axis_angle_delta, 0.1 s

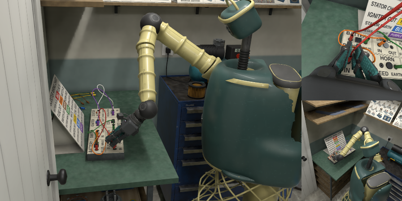R 602 176 86, 70 15 -70, 21 -98 -1, 11. Base. Camera 211 1372 813, 16 -91 -38, -98 -19 4

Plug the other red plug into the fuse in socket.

position: -0.7 -0.2 -0.2; rotation: -0.37 0.93 0.07 0.8; gripper: 0.8
base: 0.0 0.0 0.0
